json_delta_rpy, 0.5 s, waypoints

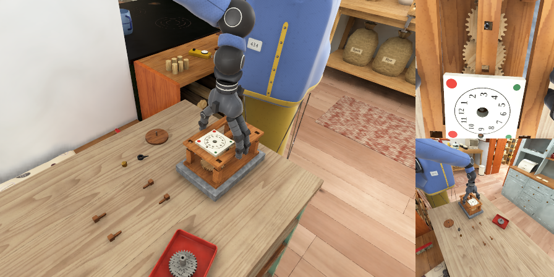R 617 37 136, 0 0 -100, 25 97 0, 144, tips 0 -84 177, 15 82 179, -15 82 178. Base. Camera 1211 290 687, -67 -34 -65, -48 87 4

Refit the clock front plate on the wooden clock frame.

{"arm": {"position": {"x": 0.1, "y": 0.1, "z": -19.4}, "grip": 0.85, "thumb": {"thumb_x": 0.0, "thumb_y": 24.8, "thumb_z": 4.3}, "index": {"index_x": 0.0, "index_y": -19.4, "index_z": 3.7}, "middle": {"middle_x": 0.0, "middle_y": -20.6, "middle_z": 3.8}}}
